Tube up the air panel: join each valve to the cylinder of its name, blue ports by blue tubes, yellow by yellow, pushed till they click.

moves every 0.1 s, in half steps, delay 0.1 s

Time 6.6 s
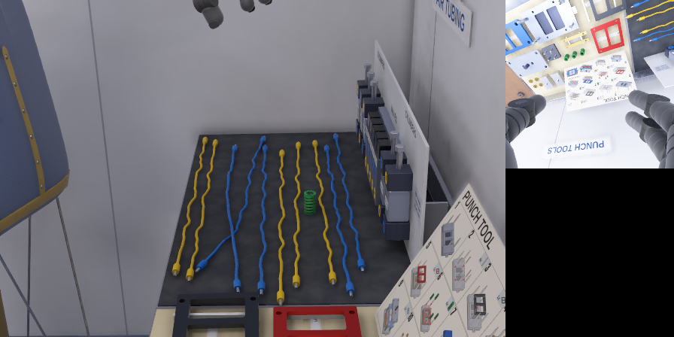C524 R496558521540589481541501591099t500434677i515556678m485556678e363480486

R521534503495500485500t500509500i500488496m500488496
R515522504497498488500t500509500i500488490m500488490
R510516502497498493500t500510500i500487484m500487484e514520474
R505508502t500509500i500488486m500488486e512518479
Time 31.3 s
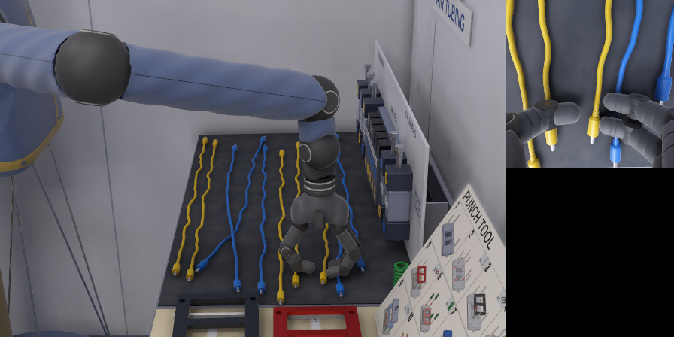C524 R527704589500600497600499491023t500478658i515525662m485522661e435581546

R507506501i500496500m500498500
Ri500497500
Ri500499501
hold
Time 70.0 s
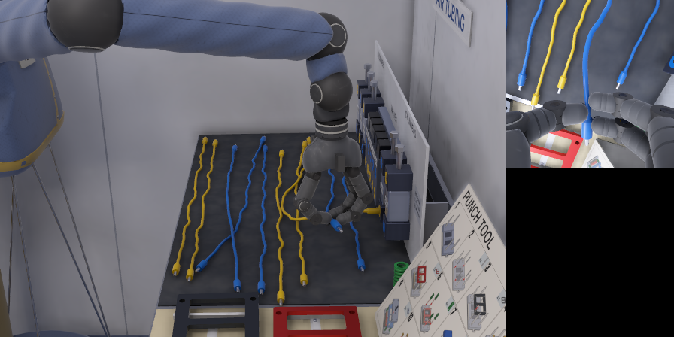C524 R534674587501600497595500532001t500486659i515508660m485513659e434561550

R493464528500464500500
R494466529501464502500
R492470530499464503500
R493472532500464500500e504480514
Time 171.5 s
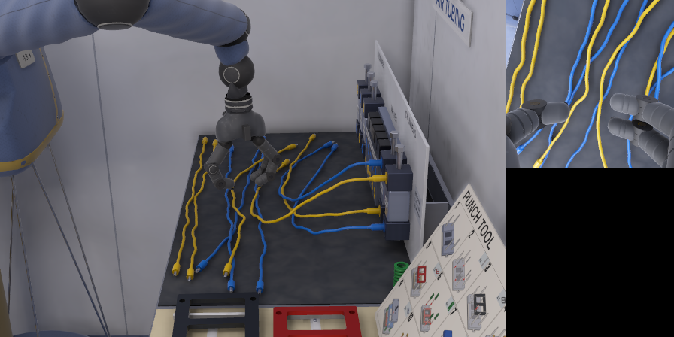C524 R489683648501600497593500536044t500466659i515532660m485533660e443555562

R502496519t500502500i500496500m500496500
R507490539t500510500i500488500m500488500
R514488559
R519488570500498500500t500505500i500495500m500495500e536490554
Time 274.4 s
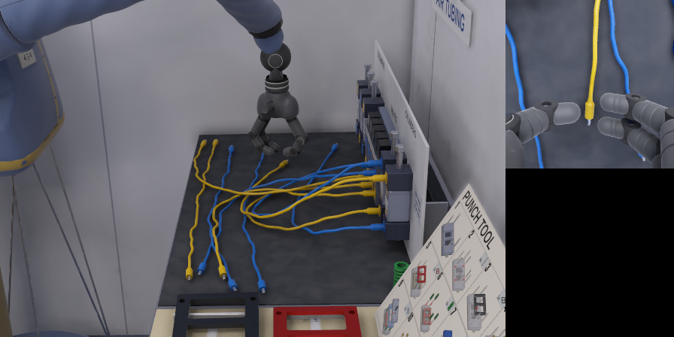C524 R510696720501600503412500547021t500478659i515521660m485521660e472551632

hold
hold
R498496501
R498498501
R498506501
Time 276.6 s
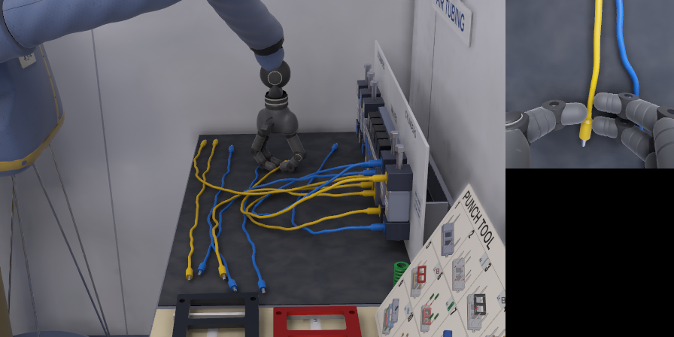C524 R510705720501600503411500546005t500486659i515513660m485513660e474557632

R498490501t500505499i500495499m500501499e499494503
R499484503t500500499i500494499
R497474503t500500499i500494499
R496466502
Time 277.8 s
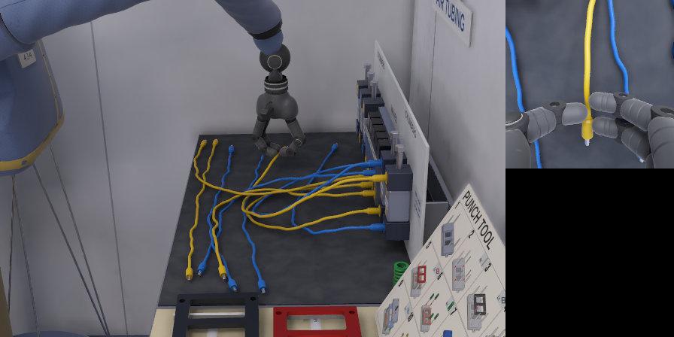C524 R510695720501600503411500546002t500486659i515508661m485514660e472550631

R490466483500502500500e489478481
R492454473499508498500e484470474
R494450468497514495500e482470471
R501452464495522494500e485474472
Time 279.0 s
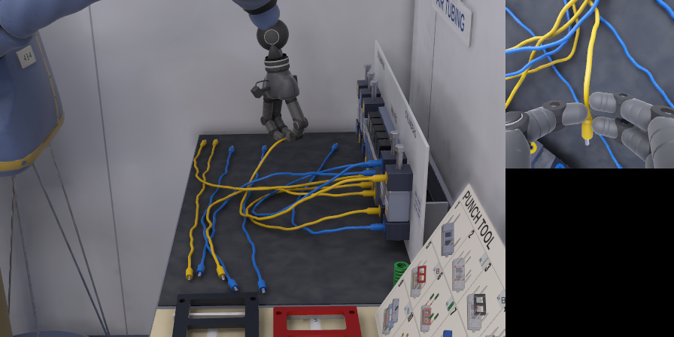C524 R516677701512599490445515582002t500486659i515508661m485514660e465538624

R530502479489534494500
R534506482489534494500e514516544
R535508481487536495500e515520551
R536510483488534497500e517528552
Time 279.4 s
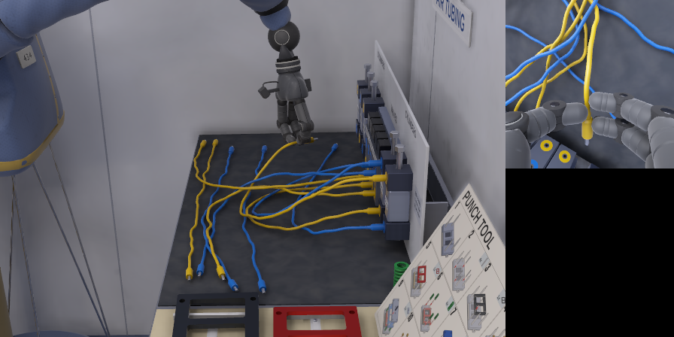C524 R523678696511597479468524592002t500486659i515508661m485514660e468541631

R538516482488534497500e518534549
R543520482488534497500e521542554
R547522483488532499500e521548554
R549528482493522499500e518548544
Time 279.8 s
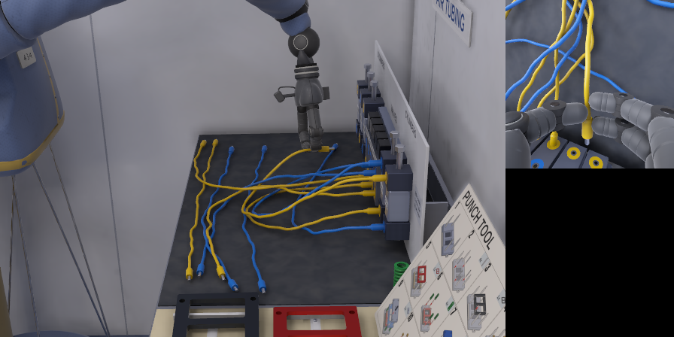C524 R534683691505594467496533594002t500486659i515508660m485514660e473549644

R549532482495510498500
R543530484
R534522488499500498500
R525516493
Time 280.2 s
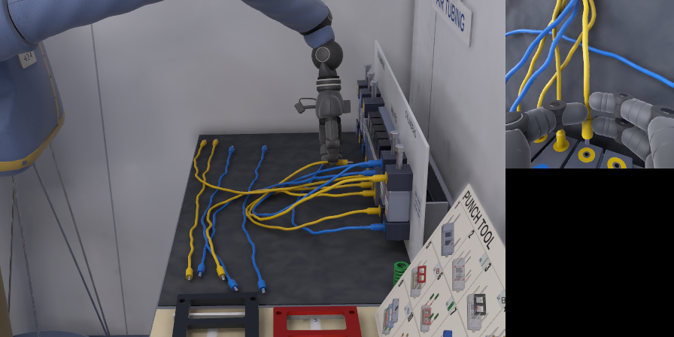C524 R544690687502593464504536593002t500486659i515508660m485514660e475557649

R515510495
R506504499
R500500500
hold
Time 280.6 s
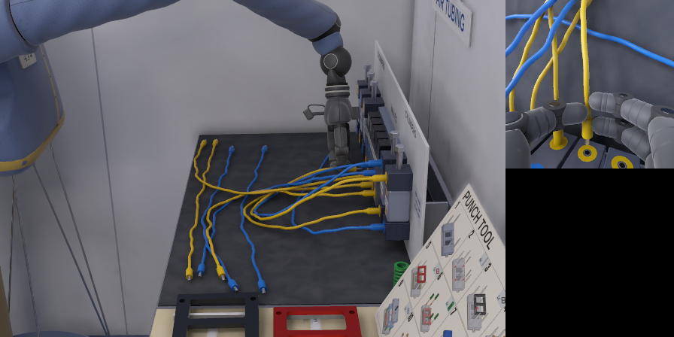C524 R548692686502593464504536593002t500486659i515508660m485514660e476559649

hold
hold
R504494505
R510490507499498498500
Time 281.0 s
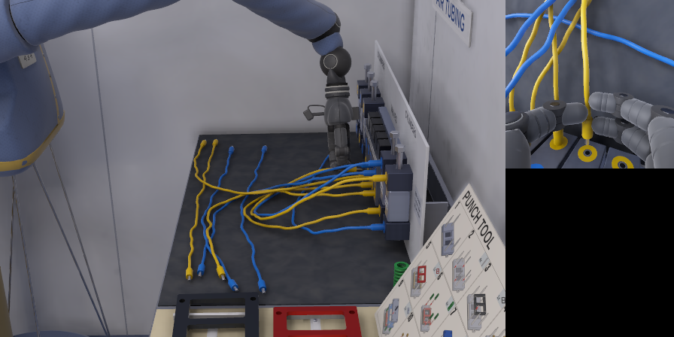C524 R548692686503593464504536593002t500486659i515508660m485514660e476559649

R511492504
R508494503
R507498501
R504502500
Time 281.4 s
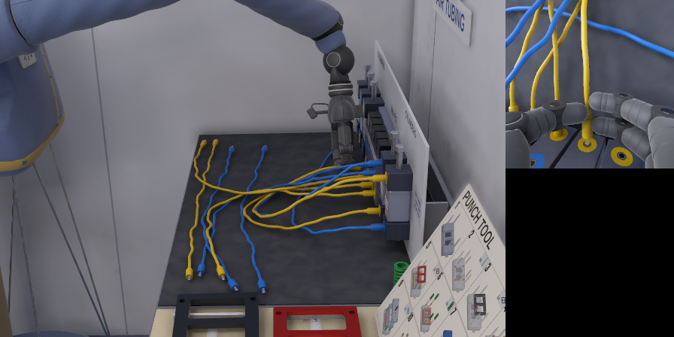C524 R550691686504593464503536593002t500486659i515508660m485514660e476559651

R504504498
R504502500
R505500502
R503500503
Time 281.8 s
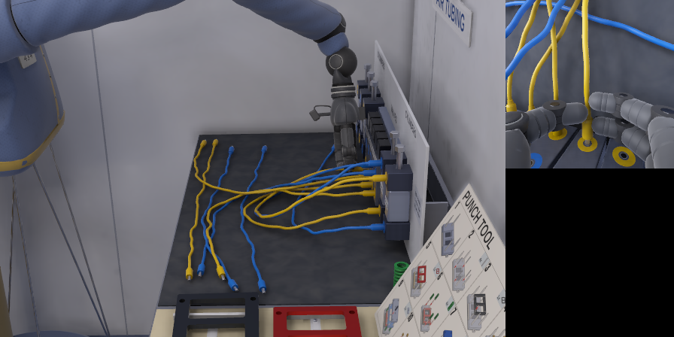C524 R552693686504593464503536593002t500486659i515508660m485513660e476561651

hold
hold
hold
R506494499
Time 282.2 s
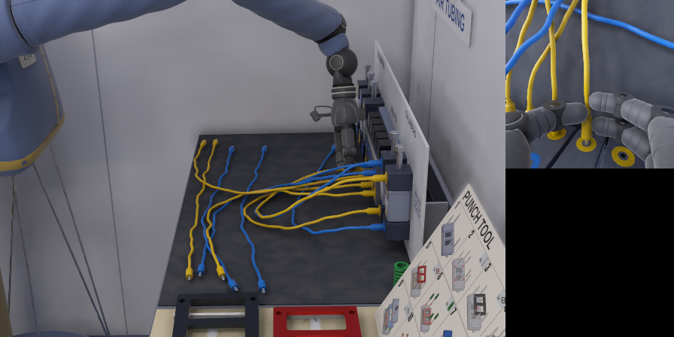C524 R552693686504593464503536593002t500486659i515508660m485513660e476561652

R511492499
R513494499
R515494500t500505498i500496498
R513496500t500504498
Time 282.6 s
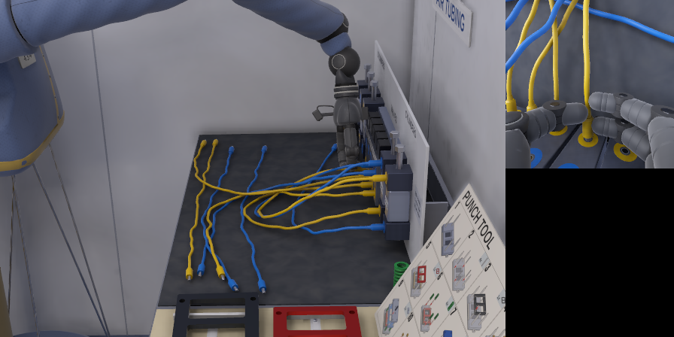C524 R554693685504593464503536593002t500486659i515508660m485513660e476562652

R516496501
R518496501
R518496501t500505497m500497499
R515498500m500498499
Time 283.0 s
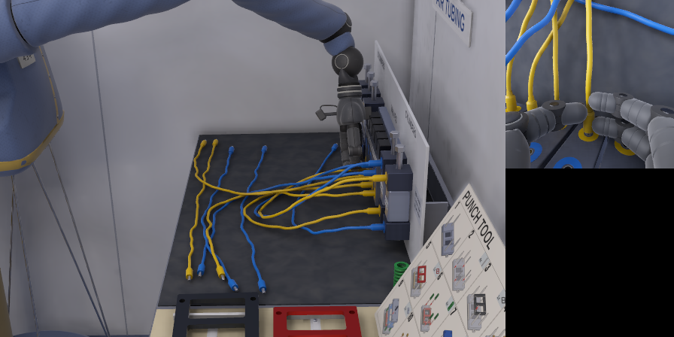C524 R556692685504593464503536593003t500485659i515509661m485514660e477563654

Rt500505498i500496498
R500500500
R490500502t500506497i500495497m500497498
R486502502m500496498
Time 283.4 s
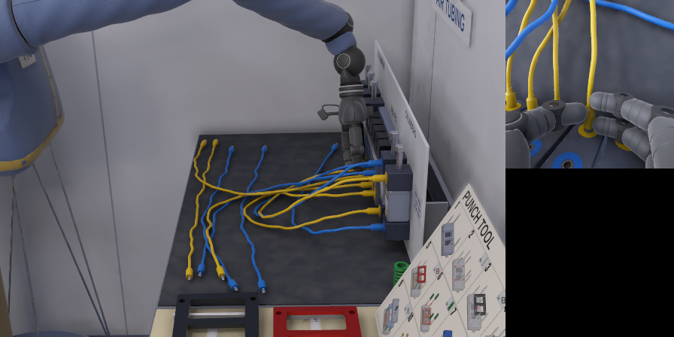C524 R556692686504593464503536593004t500485659i515509661m485514660e477563654

R484502503t500507497i500494497
R486500502m500496498
Rt500508496i500493496m500495498
hold
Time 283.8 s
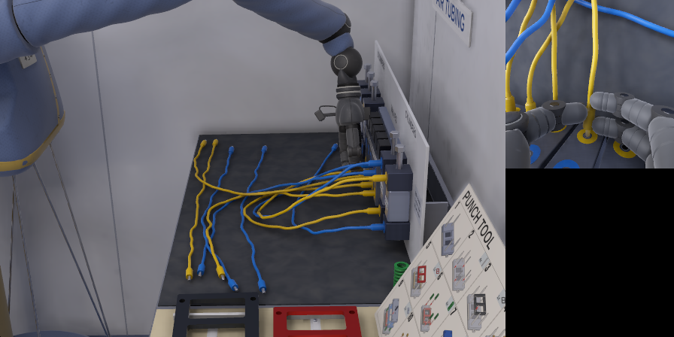C524 R555693686504593464503536593004t500486659i515510662m485514660e477562653

Rt500508495i500492495
Rt500509495m500494497
hold
Rt500510495i500491495m500493497
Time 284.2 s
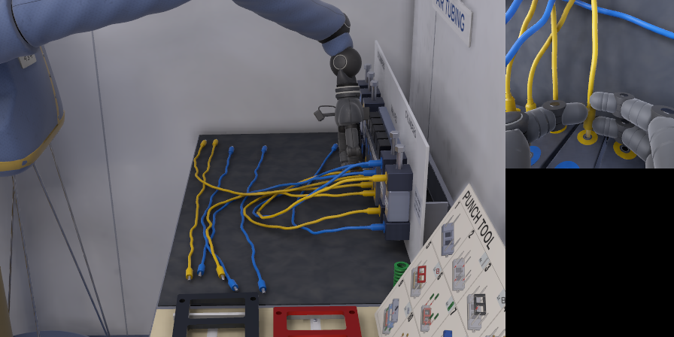C524 R554693686504593464503536593003t500486659i515509662m485514660e476562653

Rt500510494m500493496
Ri500490494m500492496
Rt500511494
Rt500511493
Rt500512493i500490494m500491496
Ri500489493m500491495
Rt500513492m500490495
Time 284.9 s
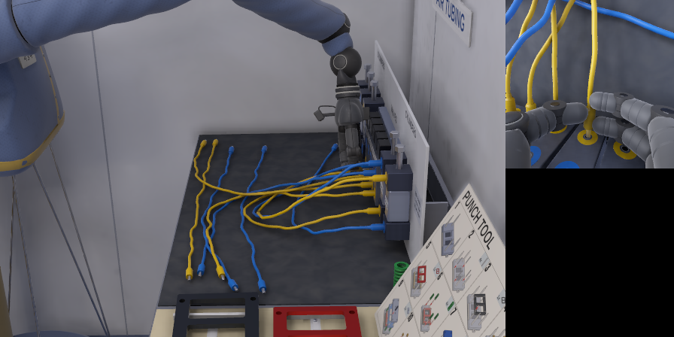C524 R554693686504593464503536593003t500486659i515509661m485514660e476562653

Ri500488493
Rt500514491m500489494
Ri500488492
hold
hold
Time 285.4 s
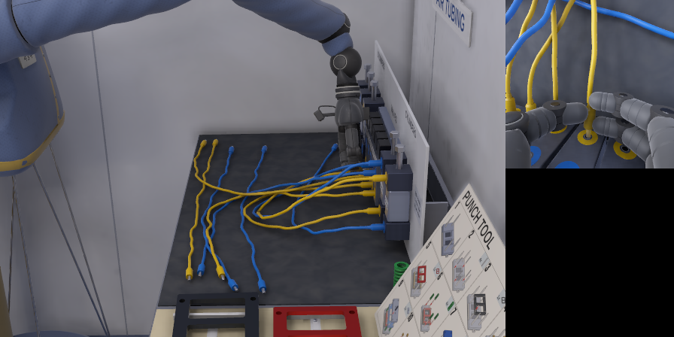C524 R554693686504593464503536593003t500486659i515508661m485514660e476562653

hold
hold
hold
hold
hold
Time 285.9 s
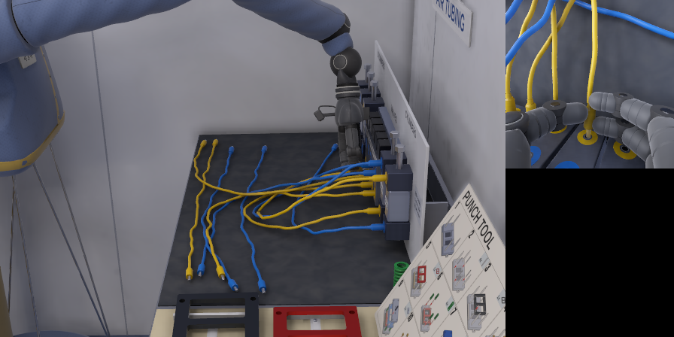C524 R554693686504593464503536593003t500486659i515508661m485514660e476562653

hold
hold
hold
hold
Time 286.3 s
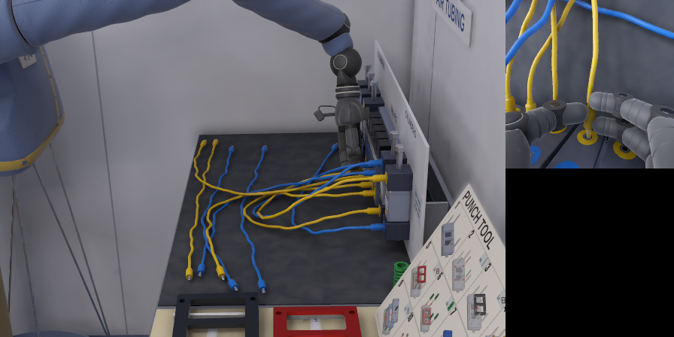C524 R554693686504593464503536593003t500486659i515508661m485514660e476562653

hold
hold
hold
hold
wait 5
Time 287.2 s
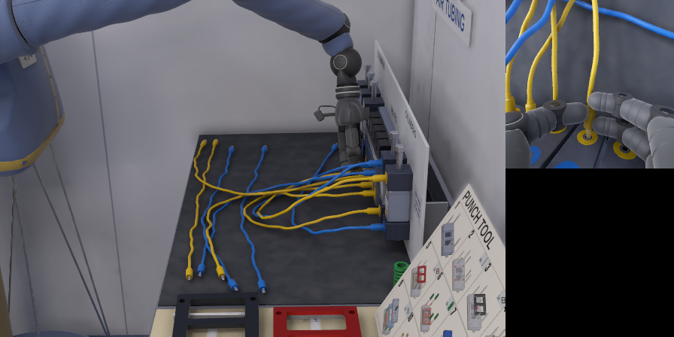C524 R554693686504593464503536593002t500486660i515508660m485514660e476562653

hold
hold
Rt500514491m500488494
Ri500495498
Rt500513492m500486493
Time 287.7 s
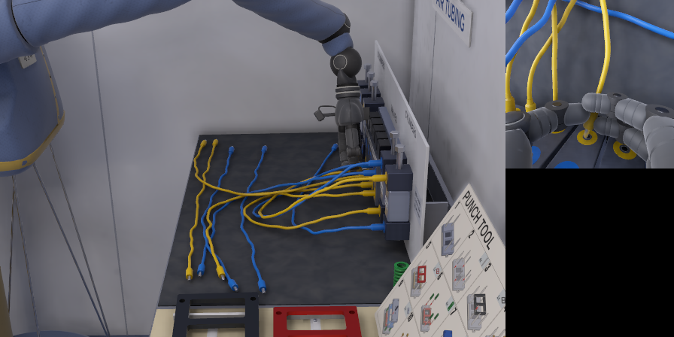C524 R554693686504593464503536593000t500489659i515501656m485516661e476562653

Rt500512492
Rt500511493i500496498m500487494
R498496501i500497498m500488494
R500496500t500510494i500497499m500488495e501504511
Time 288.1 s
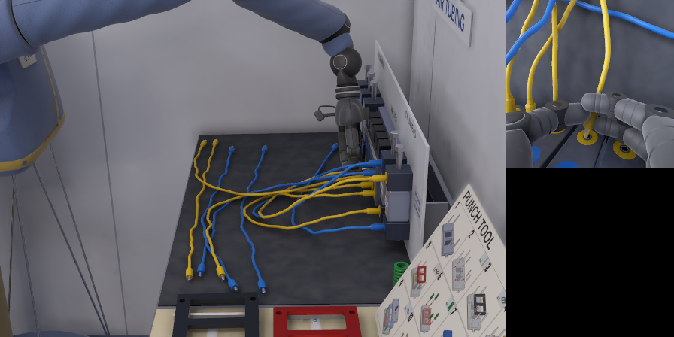C524 R554693686504593464503536593000t500489659i515500657m485516661e476562653

R503496501i500498499
R505496502m500489495
R506498499
R508496498t500509494
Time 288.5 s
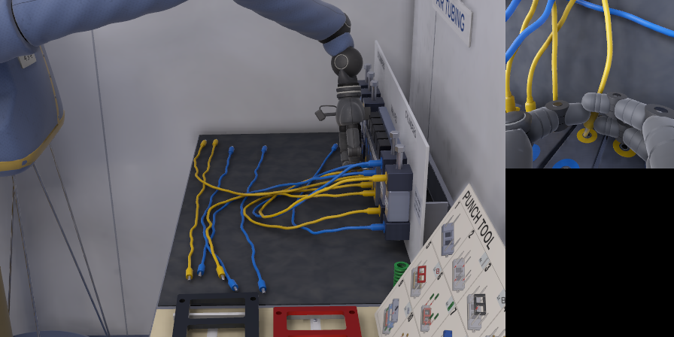C524 R555693686504593464503536593000t500489659i515501657m485516661e476562654

R508496498
R508496498
R506494499
R504494500
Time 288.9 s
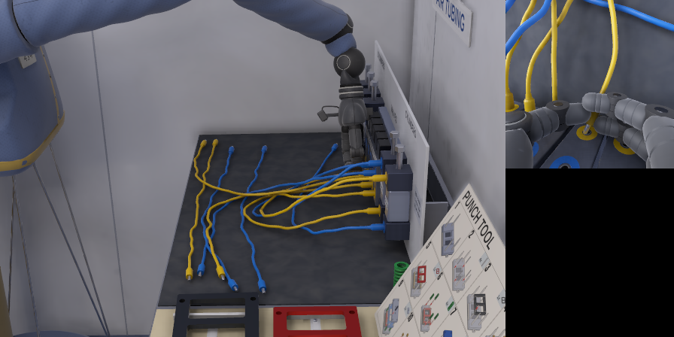C524 R557693685504593464503536593000t500490659i515501657m485516662e477563655

hold
hold
R489496510
R478496519502500499500
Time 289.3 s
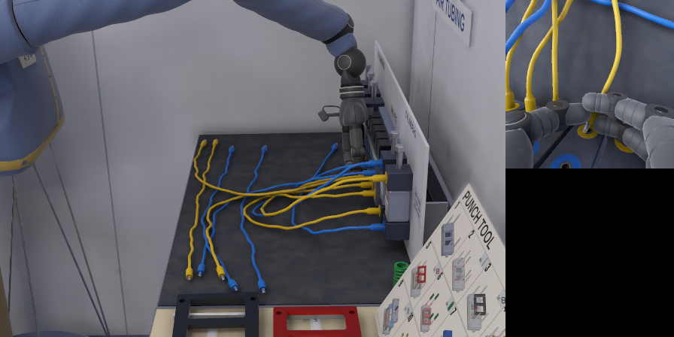C524 R557693685504593464503536593000t500490659i515501657m485515661e477563655

R472498526503496501500
R475498527504490500500
R479500530512480501500
R483500530514474502500
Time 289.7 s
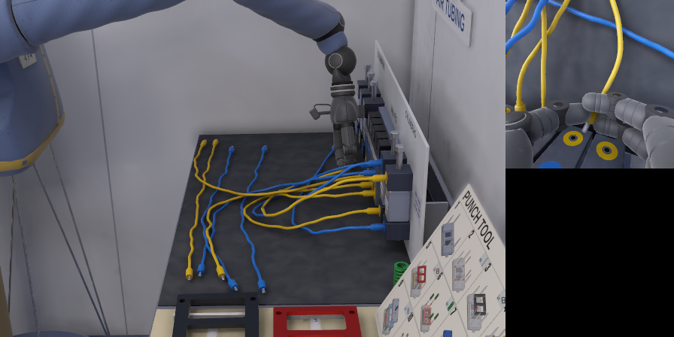C524 R551693692506595469495532595000t500490659i515501657m485515661e476560651

R486502526516472501500
R488504526517470503500e501506451
R491504524516470506500e504524447
R493504523516470506500
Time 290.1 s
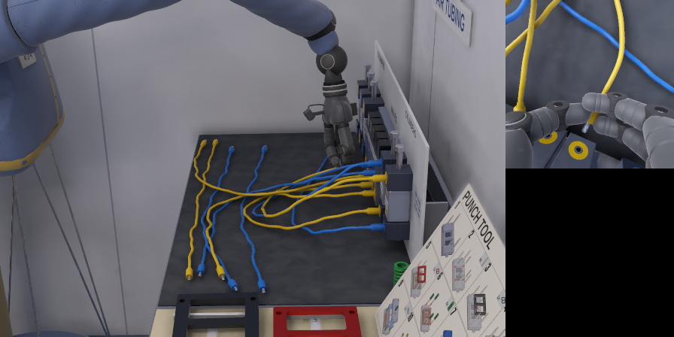C524 R549694698509598482473520594000t500490659i515501657m485515661e476560640

R493506523516470506500
R494506525516470506500
R497510526514470507500
R498512525513472509500
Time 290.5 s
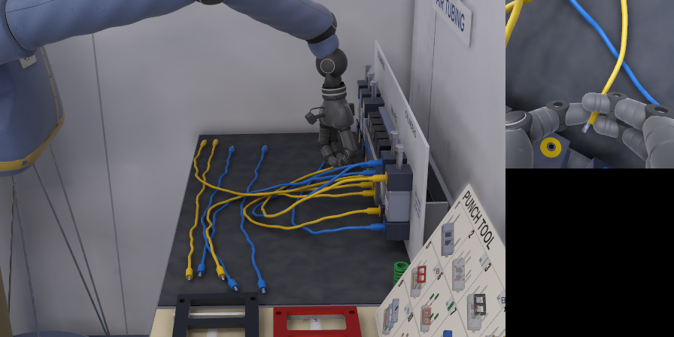C524 R548696702508599493454510588000t500490659i515501657m485515661e476561635

R499514522512476508500
R499516518509482505500
R499520512506490504500
R500520509503496501500
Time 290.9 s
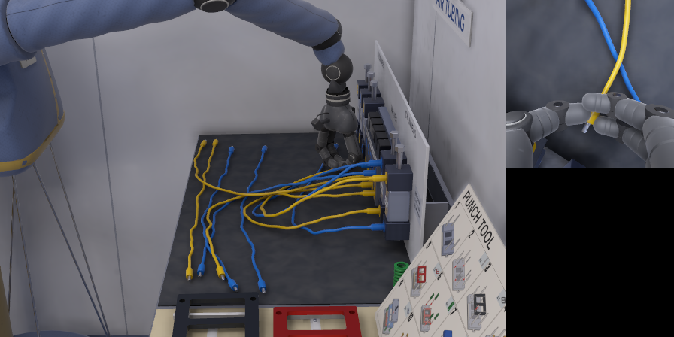C524 R548701707502600502440500580000t500490659i515501657m485515661e476566633

R500512504
hold
hold
R499498503t500507496m500492497
Rt500502499i500499500m500497499
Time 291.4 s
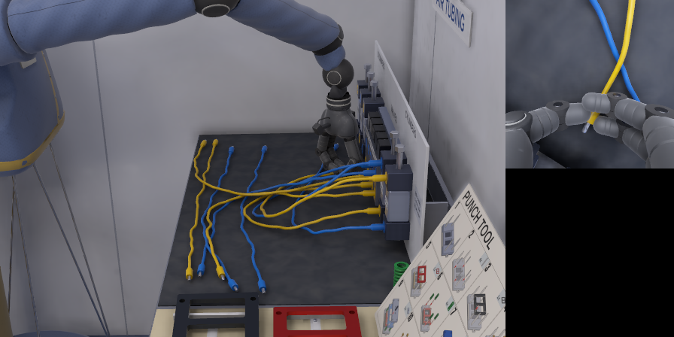C524 R549703707503600502439500580000t500490659i515501657m485515661e477567634

Rt500499500i500501500m500501500
Rt500498500i500502500m500502500
R496498502t500497499i500504500m500504499
Rt500496499i500505500m500504499
